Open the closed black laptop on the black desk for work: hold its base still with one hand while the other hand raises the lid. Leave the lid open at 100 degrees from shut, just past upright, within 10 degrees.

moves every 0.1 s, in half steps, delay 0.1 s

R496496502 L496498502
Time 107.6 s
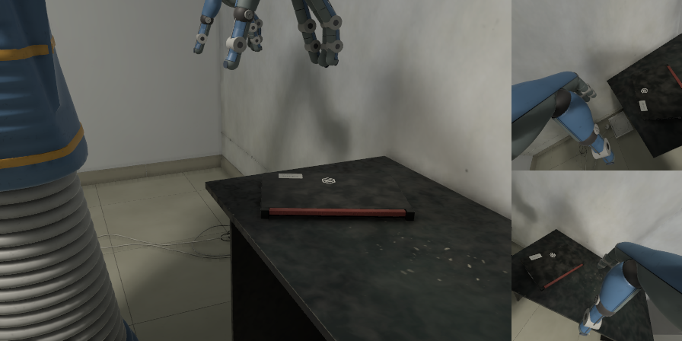C521 R515532492500600500593500537154t526483696i537667699m507668700r478668694e425388516 L484544630500600500407500463154t526517696i537333698m507332700r478331694e388390607

Lt511494502i500495498m500498500
Lt559458501i503476489m500486498r499494498
Lt592411479i506455473m500464493r498481493
L498496500t580372447i509447461m501446481r494454477
Lt516365426i507464471m501443468r494454474
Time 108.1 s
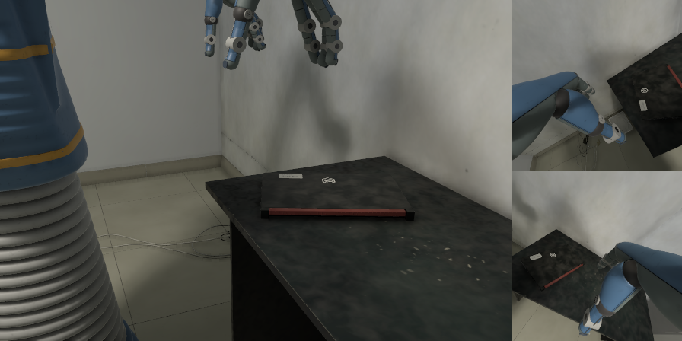C521 R514532492500600500593500537154t526483696i537667699m507668700r478668694e425388516 L484544630500600500407500463139t587477697i540311689m507315698r477324691e388390607

Lt471403442i504481482m501469479r494463473
Lt464451471i501492491m500484485r497482483
Lt483486492i500499498m500492492r498491490
Lt493496499i500500499
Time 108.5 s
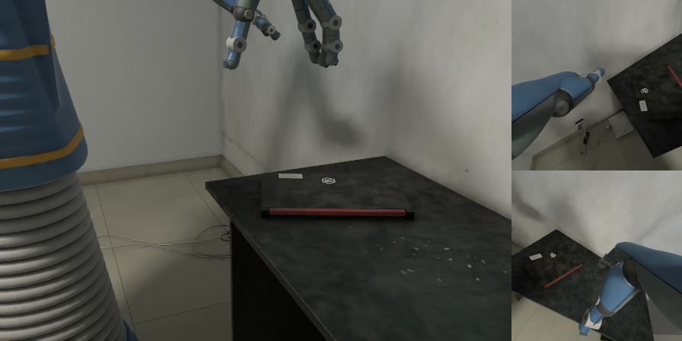C521 R514532492500600500593500537154t526483696i537667699m507668700r478668694e425388516 L484544630500600500407500463044t599339620i546277662m508262669r470272660e388390606

Rt511506502i500505498m500501500 Lt499499499i501493491
Rt559542501i503524489m500514498r499506498 Lt497499500i501491489
Rt592589479i506545473m500536493r498519493 Lt499500500
Rt580628447i509553461m501554481r494546477 Lt499499500
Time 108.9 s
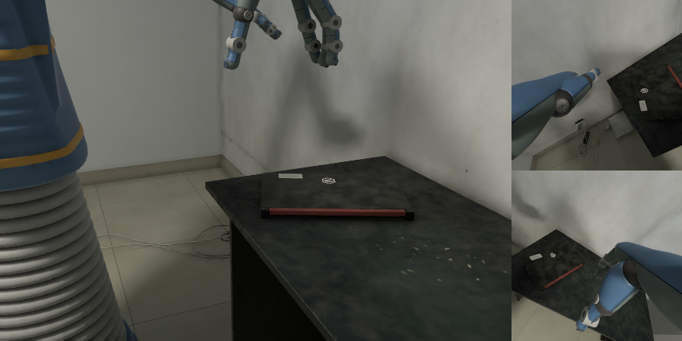C521 R514532492500600500593500537153t547493700i538673696m507672699r478670693e425388516 L484544630500600500407500463044t594335619i546277662m508255663r469269655e388390606

Rt516635426i507536471m501557468r494546474
Rt471597442m501531479r494537473
Rt470544474i501508491m500519482r497514487
Rt486511495i500501498m500506493
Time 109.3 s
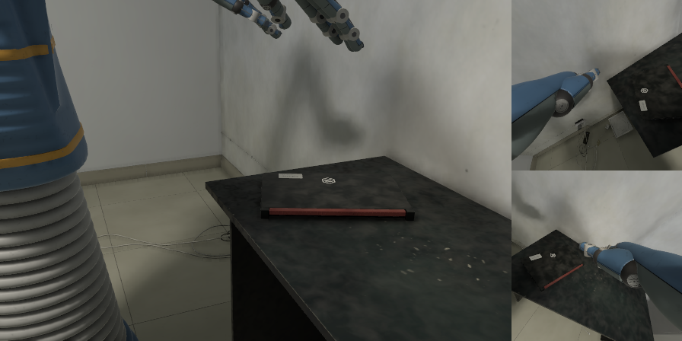C521 R514532492500600500593500537065t622636636i546721665m508734674r472718669e425388516 L484544630500600500407500463044t593335618i546276660m508255663r469269655e388390606

Rt499499502i498473514m500487509r501493506
Rt504496503i496436516m500443526r503464520
Rt504495504i496419502m501417517r505427519
Rt506494504i497440488m501418497r505422505
